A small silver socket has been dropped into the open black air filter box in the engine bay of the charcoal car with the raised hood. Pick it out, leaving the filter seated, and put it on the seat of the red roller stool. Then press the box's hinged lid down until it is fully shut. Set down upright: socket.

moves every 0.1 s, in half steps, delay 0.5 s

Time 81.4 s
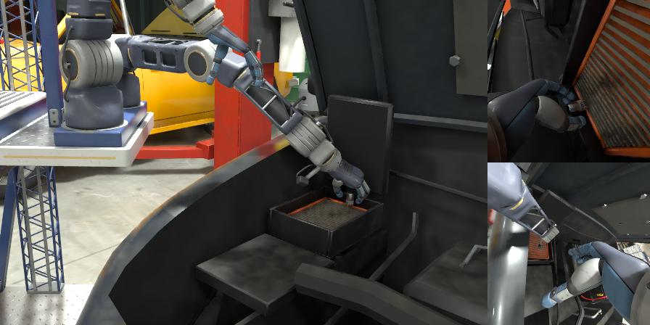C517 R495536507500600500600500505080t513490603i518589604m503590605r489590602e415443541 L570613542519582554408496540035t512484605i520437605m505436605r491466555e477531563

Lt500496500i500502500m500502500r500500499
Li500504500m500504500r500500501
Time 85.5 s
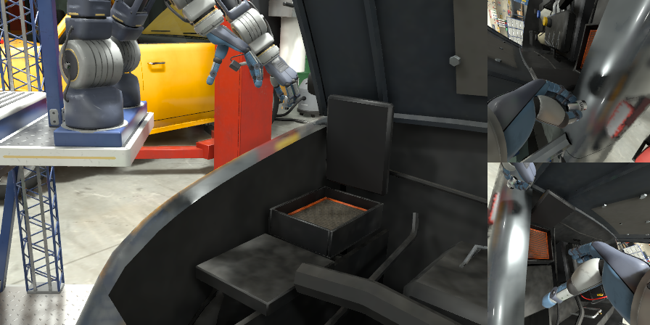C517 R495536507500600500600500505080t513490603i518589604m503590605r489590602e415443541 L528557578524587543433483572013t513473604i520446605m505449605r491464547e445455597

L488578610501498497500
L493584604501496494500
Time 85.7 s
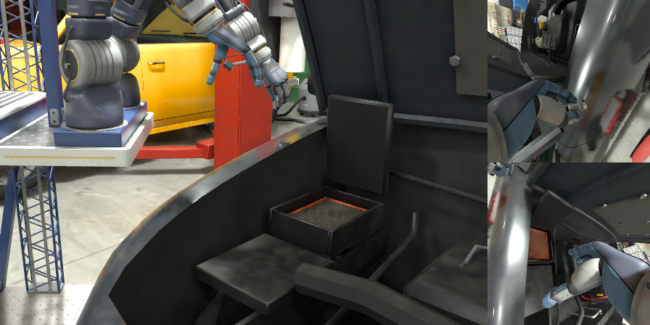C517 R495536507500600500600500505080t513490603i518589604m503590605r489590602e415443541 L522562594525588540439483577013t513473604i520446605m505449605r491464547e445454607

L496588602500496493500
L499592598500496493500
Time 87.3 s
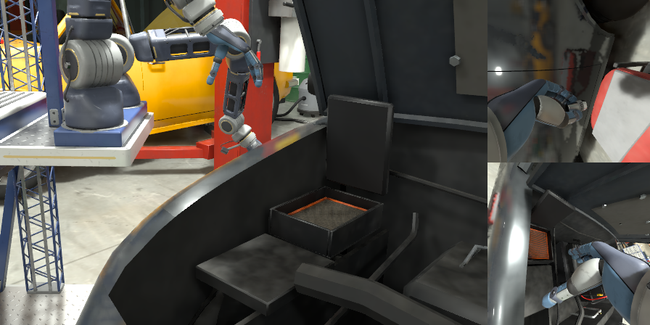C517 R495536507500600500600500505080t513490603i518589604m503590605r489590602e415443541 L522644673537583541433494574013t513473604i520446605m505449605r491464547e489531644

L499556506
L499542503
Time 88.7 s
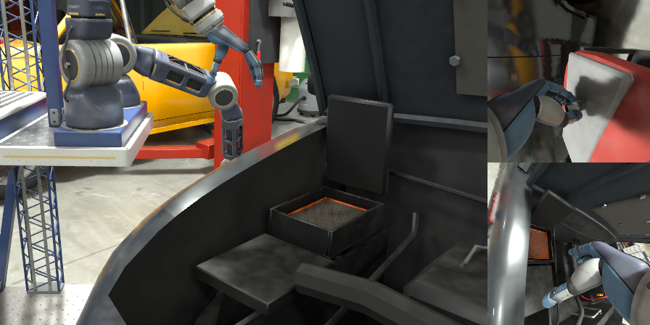C517 R495536507500600500600500505080t513490603i518589604m503590605r489590602e415443541 L525679682539582542431495573013t513473604i520446605m505449605r491464547e480564651

hold
hold
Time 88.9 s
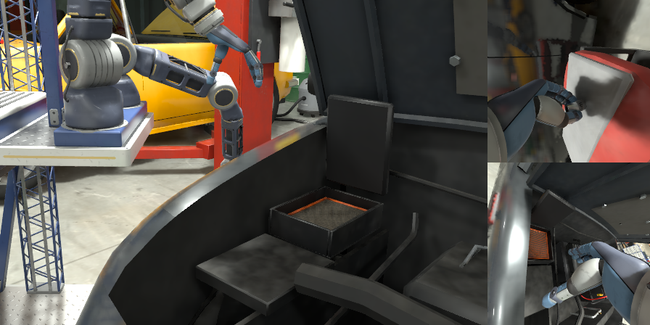C517 R495536507500600500600500505080t513490603i518589604m503590605r489590602e415443541 L525679682539582542431495573013t513473604i520446605m505449605r491464547e480564651

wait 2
R511498502501496497500 Lt500495499i500502500
R524496503502492496500 L497500499t500499500i500501500m500501500
R536496507504486492500 Lt500501500i500499500m500499500
R546494507507482488500 Lt500503500i500497500m500496500
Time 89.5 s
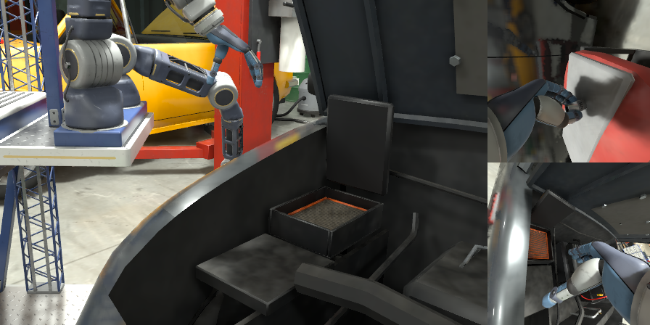C517 R495536507500600500600500505080t513490603i518589604m503590605r489590602e415443541 L525679682539582542431495573013t513473604i520446605m505449605r491464547e480563651

R557496509509478484500 Lt500506500i500494500m500493500
R566498511511476480500 L500496500t500502500i500498500m500497500r500501502
R572504514513474477500 L500490500t500510500i500490500m500490500r500501504
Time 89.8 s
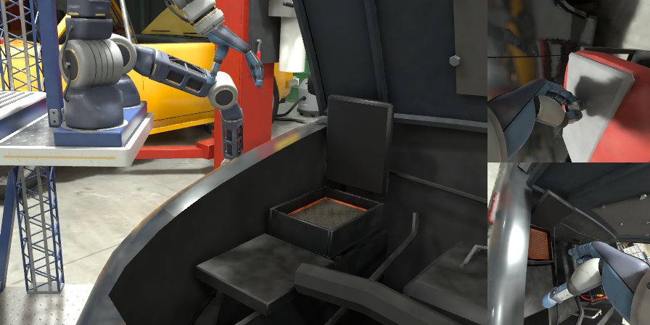C517 R496536507501600500600499506080t513490603i518589604m503590605r489590602e415443541 L525679682539582542431495573013t513473604i520446605m505449605r491464547e480563651

R576512519515472473500 L500482500t500520500i500479500m500479500r500502505
R574518520516472470500 L500474500t500530499i500471499m500469500r500501505
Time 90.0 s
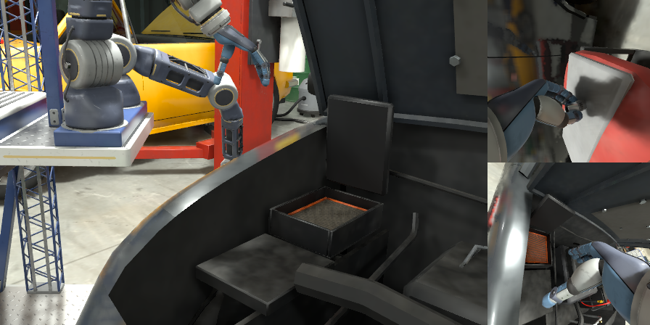C517 R500535508503600501599497511080t513490603i518589604m503590605r489590602e418444539 L525679681539582542431495573015t512475605i520446605m505448605r491464547e480564651

R573522523517474469500 L498466501t500524499r500501504
R571528527517474469500 L498456501r500500503
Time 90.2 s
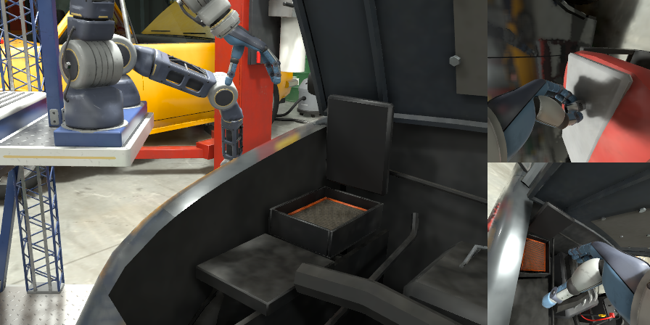C517 R506535509508600505598491519080t513490603i518589604m503590605r489590602e422445536 L525679681538582542431495573020t512477605i520443605m505445605r491464547e480564651

R570532528516476467500 L499448498
R566532530516478467500 L499438498
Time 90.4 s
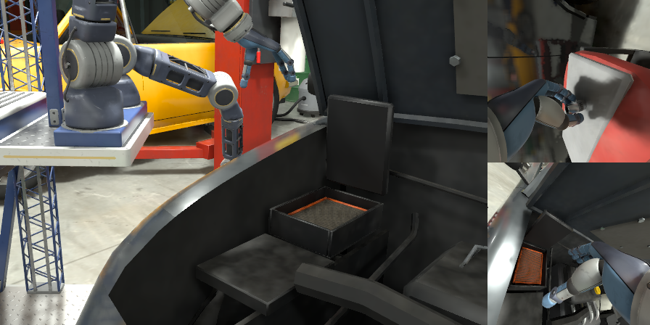C517 R517536511517598512593480530080t513490603i518589604m503590605r489590602e431449527 L525678681539582542431495573032t512482605i520437605m506439605r492465550e481562651

R565530531516478470500 L500430500
R561528533514478474500 L501430502
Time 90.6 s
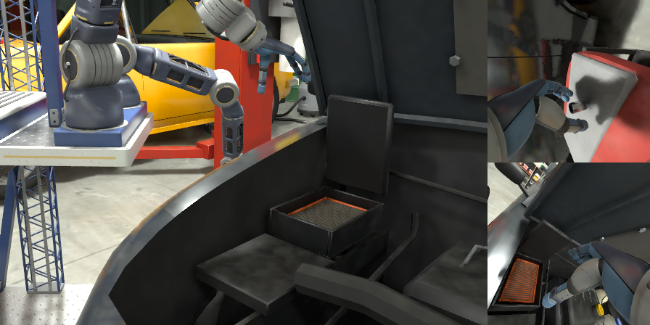C517 R523537513524595518589471536080t513490603i518589604m503590605r489590602e435451524 L525676681538582542431495573062t512496605i520421606m506423606r492466552e481561651

R556526537511480478500 L498434501
R551520540510484479500 L498444501
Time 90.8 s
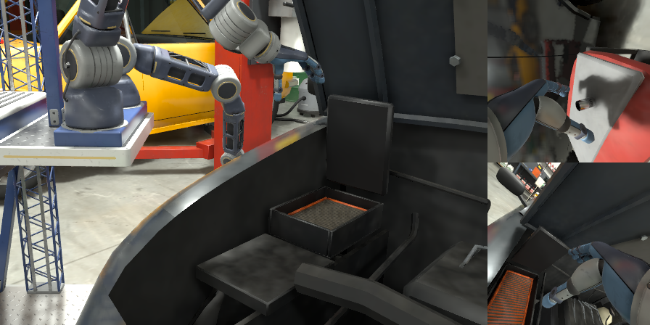C517 R533541517534589529579456543080t513490603i518589604m503590605r489590602e446459514 L525670682539582542431495573081t512509604i520411604m506411605r492466555e484553651

R547516538509488482500 L500454500
R540510533507490486500 L499466498
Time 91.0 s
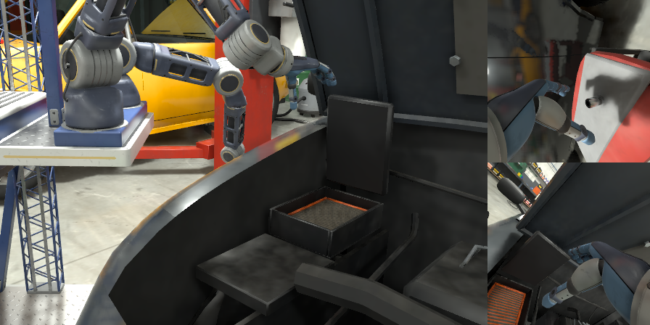C517 R539544520540584536572447545080t513490603i518589604m503590605r489590602e449463511 L525665681539582542431495573081t512510603i520411604m506411605r492466555e484550650

R532506529503492491500 L499474498
R521502524503494493500
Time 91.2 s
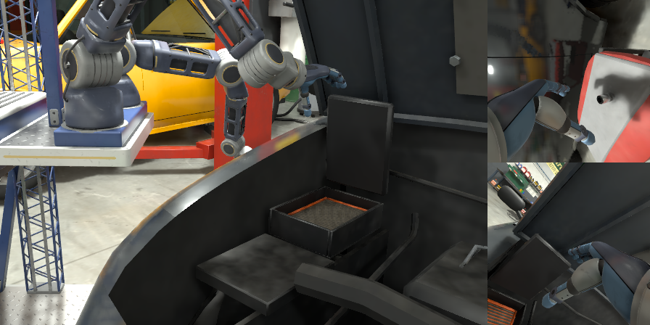C517 R546547523545578543562438548080t513490603i518589604m503590605r489590602e456470506 L525658681539582542431495573081t512510603i520411604m506411605r492466555e486543650

R514500517
L498498501
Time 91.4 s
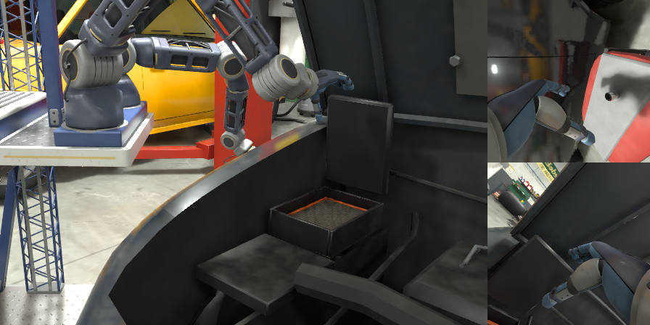C517 R553549529548572550552430549080t513490603i518589604m503590605r489590602e464480503 L525651682539582542431495573081t512510603i520411604m506411605r492466555e487535649

L498498501
hold
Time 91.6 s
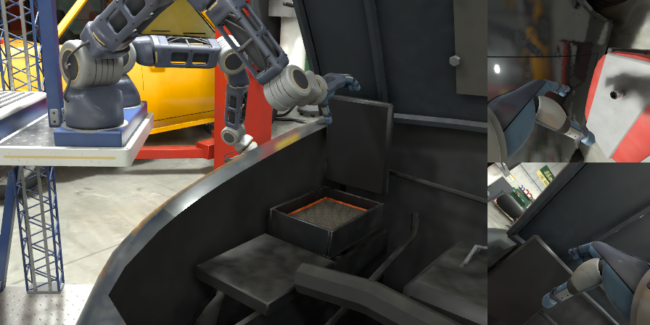C517 R558551532550568554547427550080t513490603i518589604m503590605r489590602e467483503 L525647681538582542431495573081t512510603i520411604m506411605r492466555e487532649

hold
hold
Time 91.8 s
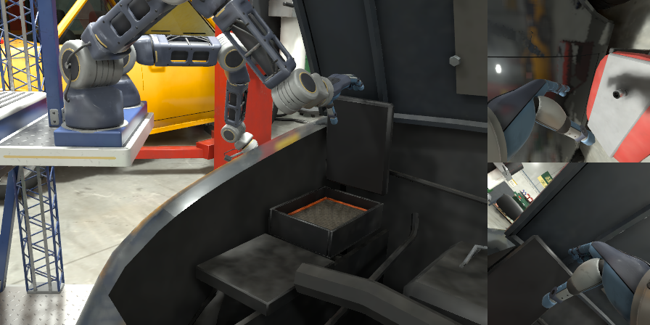C517 R560551535550567555545426550080t513490603i518589604m503590605r489590602e468485503 L525646681539582542431495573081t512510603i520411604m506411605r492466555e487532649

hold
R497496499
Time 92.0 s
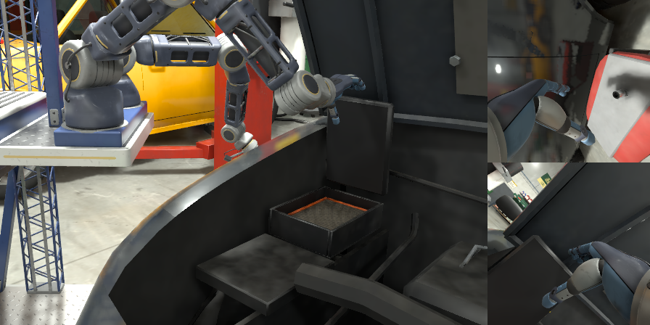C517 R561551536550567555545426550080t513490603i518589604m503590605r489590602e469485503 L525646681539582542431495573081t512510603i520411604m506411605r492466555e487532649

L499500498
R496496501
hold
L500498500
hold
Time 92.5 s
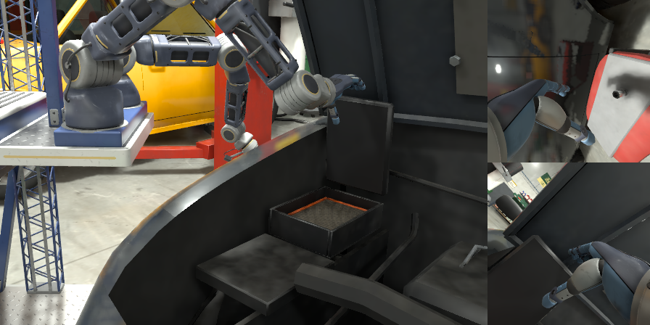C517 R561551535550567555545426550080t513490603i518589604m503590605r489590602e468485503 L525646682539582542431495573081t512510603i520411604m506411605r492466555e487532649

R503498505
R513500515502498499500
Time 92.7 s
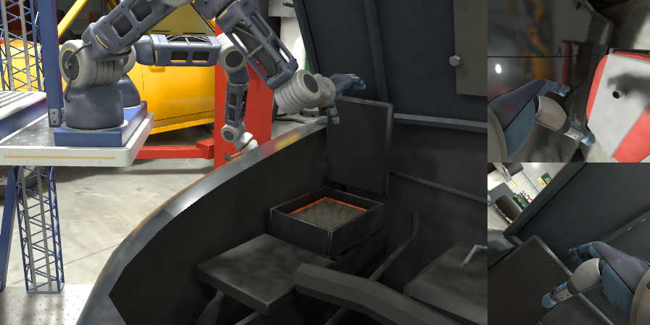C517 R561551535550567555545426550080t513490603i518589604m503590605r489590602e468485503 L525647681539582542431495573081t512510603i520411604m506411605r492466555e487532649

R521504524503498498500
R525512529505500497500
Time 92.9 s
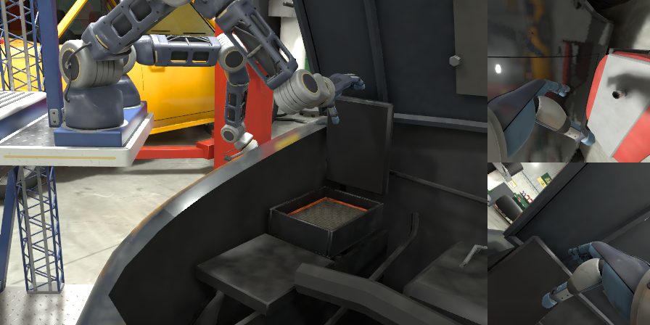C517 R560551535550567555545426550080t513490603i518589604m503590605r489590602e468485503 L525647681539582542431495573081t512510603i520411604m506411605r492466555e487532649

R525516529
R520518525
R515518519501500497500
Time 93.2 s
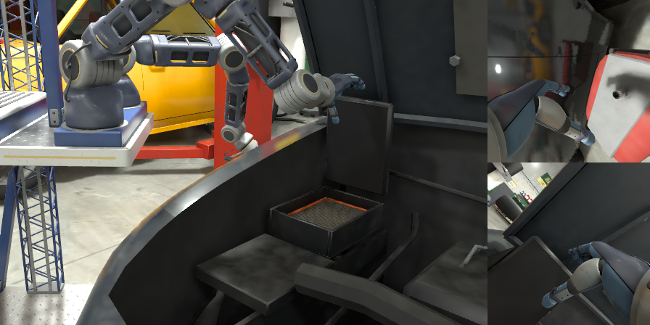C517 R561551536550567555545426550080t513490603i518589604m503590605r489590602e468485503 L525647681539582542431495573081t512510603i520411604m506411605r492466555e487532649

R510518515
R507514510500500500500
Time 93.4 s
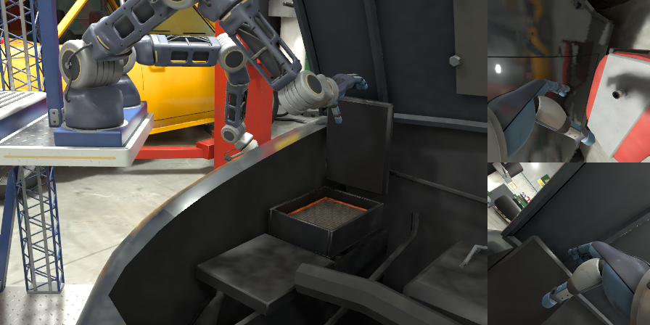C517 R564552539550566557544424549080t513490603i518589604m503590605r489590602e472488504 L525647681539582542431495573081t512510603i520411604m506411605r492466555e487532649

R503508505
R500504500498500501500
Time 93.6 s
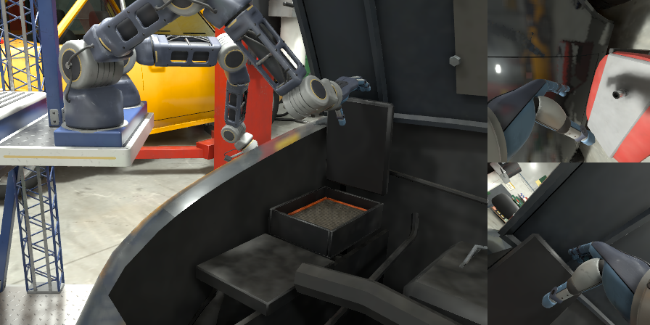C517 R567554542551565557543424548080t513490603i518589604m503590605r489590602e474490505 L525647681539582542431495573081t512510603i520411604m506411605r492466555e487532649

R494500495497500502500
R487496487493500504500
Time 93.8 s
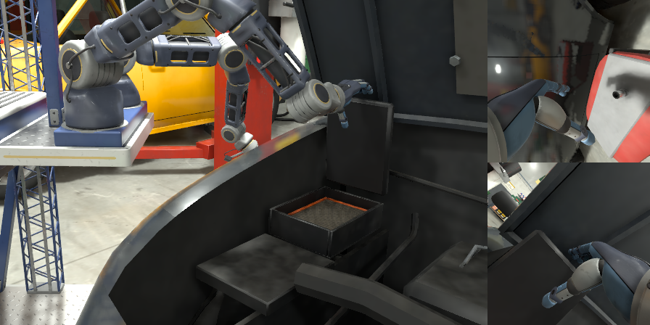C517 R568556544551564557542423548080t513490603i518589604m503590605r489590602e475493505 L525647681539582542431495573081t512510603i520411604m506411605r492466555e487532649

R479496480491500508500
R474496472490500510500
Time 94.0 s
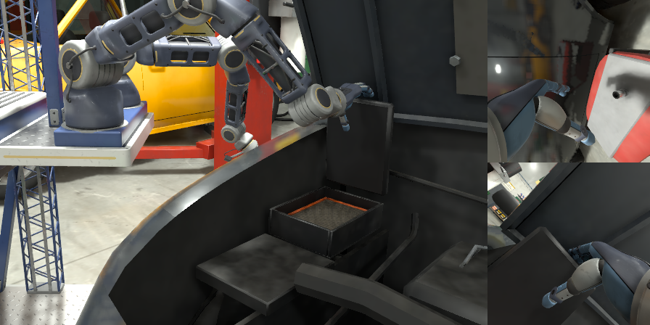C517 R569557545551564557543423548080t513490603i518589604m503590605r489590602e476493506 L525647681539582542431495573081t512510603i520411604m506411605r492466555e487532649

R468498466486500512500i500498501
R462502458485500513500
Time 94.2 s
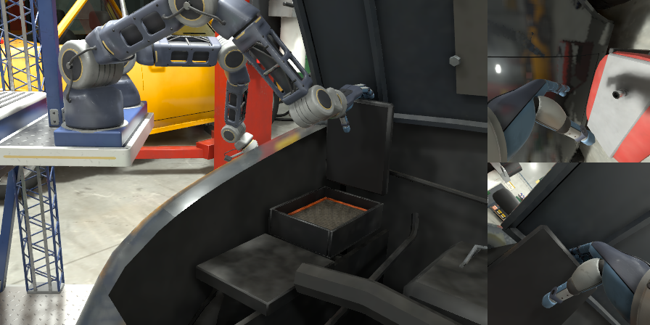C517 R569558545551564557543424548080t513490603i518589604m503590605r489590602e476494506 L525647681539582542431495573081t512510603i520411604m506411605r492466555e487532649

R457506454484500516500m500499500
R452514448482500517500i500497501
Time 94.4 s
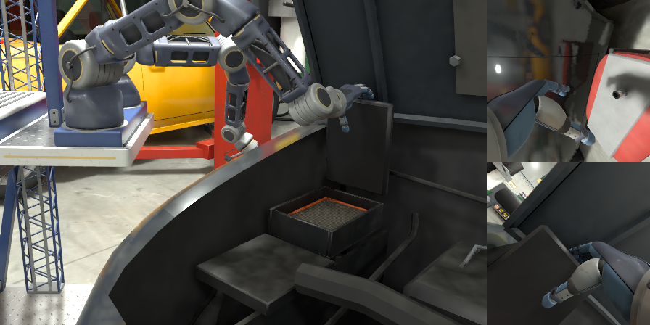C517 R568558544550566556544425550080t513490603i518590604m503590605r489590602e475492506 L525647681539582542431495573081t512510603i520411604m506411605r492466555e487532649

R446522442482500517500
R444530439485498513500i500495502
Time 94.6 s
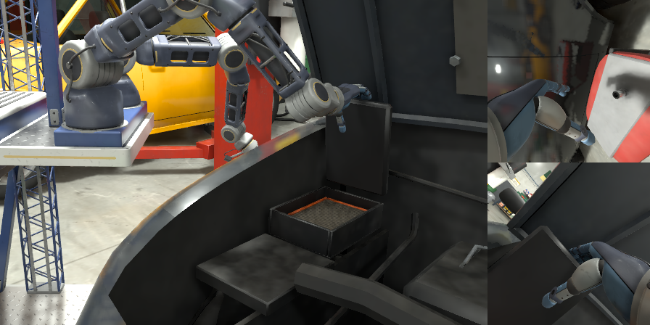C517 R565558540547571552547430553080t513490603i518591604m503590605r489591602e472487506 L525647681539582542431495573081t512510603i520411604m506411605r492466555e487532649

R444538439486496512500
R447544439486496512500i500495502
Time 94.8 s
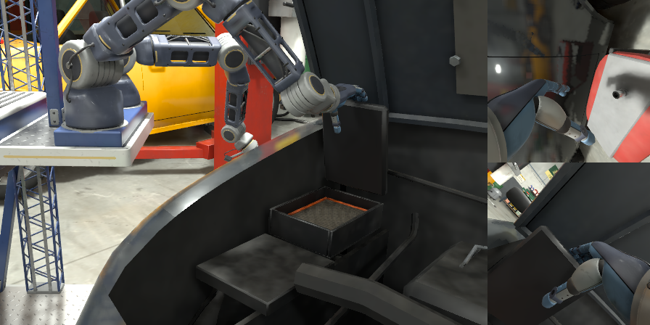C517 R562558537544575549550434556080t513490603i518591604m503590605r489591602e471486506 L525647681539582542431495573081t512510603i520411604m506411605r492466555e487532649

R448550441488496511500
R451556446491494508500i499496501
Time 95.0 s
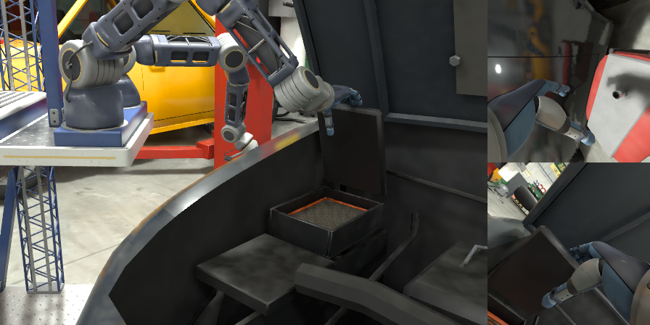C517 R555560530538582543554443561080t513490603i518592603m503590605r489591602e467481506 L525647681539582542431495573081t512510603i520411604m506411605r492466555e487532649

R455562448491494508500
R461566454490496507500
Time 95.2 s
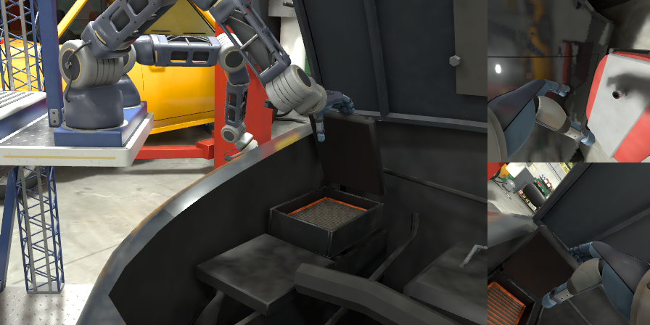C517 R549563523534586539556448564080t513490603i518591604m503590605r489590602e466481504 L525647681539582542431495573081t512510603i520411604m506411605r492466555e487532649

R465568459492496506500i500499500
R469568465492498506500
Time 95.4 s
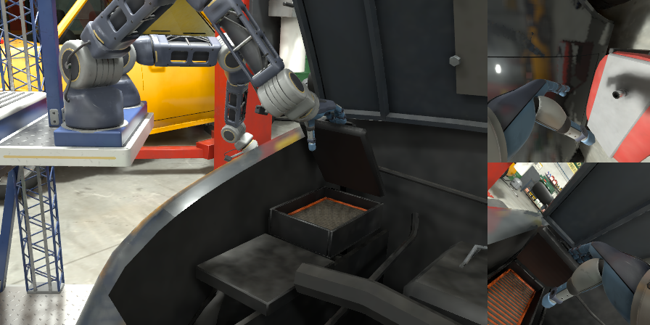C517 R545567518531588536557452567080t513490603i518589604m503590605r489590602e465481503 L525647681539582542431495573081t512510603i520411604m506411605r492466555e487532649

R474564472493498504500
R479558480495498503500i500499500
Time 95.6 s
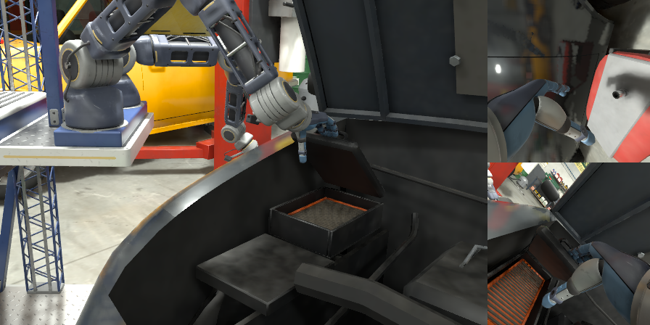C517 R539575510527590533557457570080t513490603i517587605m503590605r489590602e465485499 L525647681539582542431495573081t512510603i520411604m506411605r492466555e487532649

R485552486495500503500
R490544490497500502500
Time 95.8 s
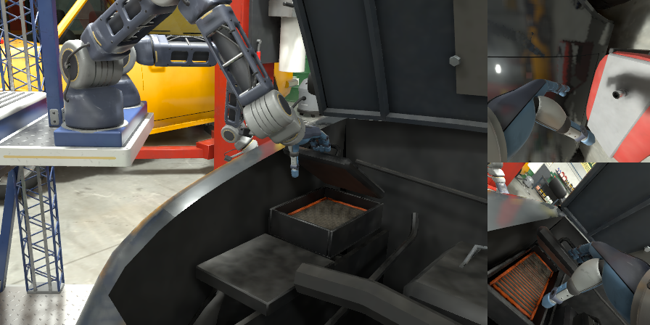C517 R535582506524592530557461572080t513490603i517587605m503590605r489590602e466489496 L525647681539582542431495573081t512510603i520411604m506411605r492466555e487532649

R493536493i501500500
R494528495498500501500
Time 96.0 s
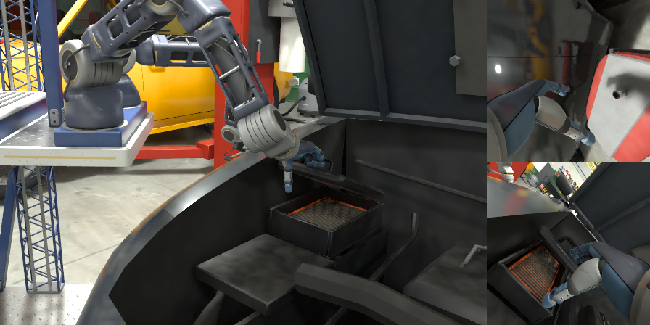C517 R532590502522593528557465574080t513489603i517588604m503590605r489590602e467493493 L525647681539582542431495573081t512510603i520411604m506411605r492466555e487532649

R496522498
R496518498i500501500
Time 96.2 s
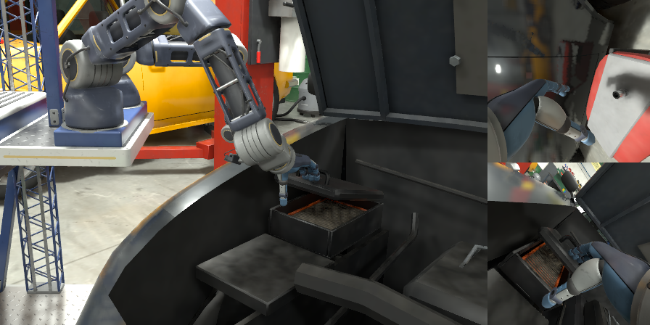C517 R530596500521594527557466575080t513489603i517588604m503590605r489590602e467497492 L525647681539582542431495573081t512510603i520411604m506411605r492466555e487532649

R497516499
R497516499
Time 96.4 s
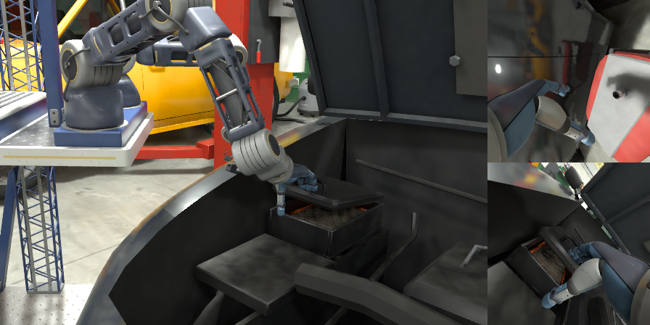C517 R529601499520595526558467575080t513489603i517588604m503590605r490590602e468500491 L525647681539582542431495573081t512510603i520411604m506411605r492466555e487532649

R497516499498500501500
R497516499
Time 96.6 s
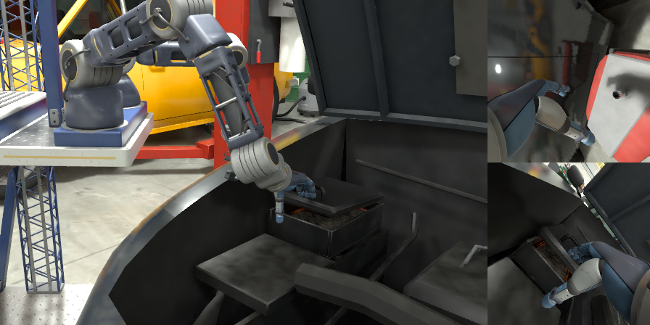C517 R529604498519595525558468575080t513489603i518588604m503590605r489590602e469502490 L525647681539582542431495573081t512510603i520411604m506411605r492466555e487532649

R498516501i499500500m500498501
R498512501
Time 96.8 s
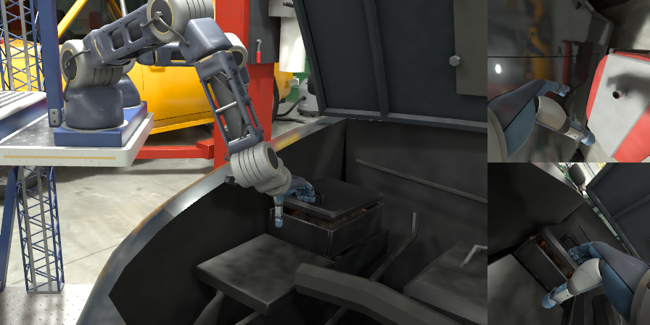C517 R529605498519595525558468575080t513489603i518588604m503590605r489590602e469503490 L525647681539582542431495573081t512510603i520411604m506411605r492466555e487532649

Rm500496502
hold
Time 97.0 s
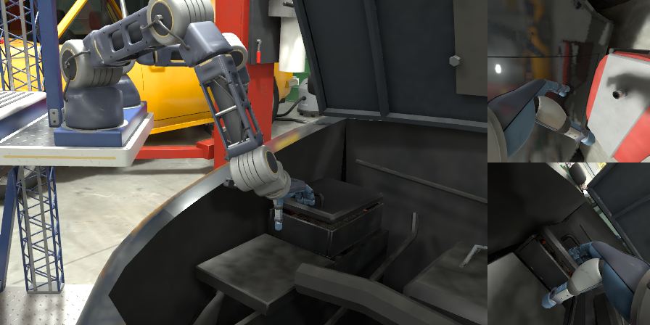C517 R528607498520595525558468575080t513489603i518589604m503591605r490590602e469505489 L525647681539582542431495573081t512510603i520411604m506411605r492466555e487532649

Rm500494502
R499508503i499497501m500493503
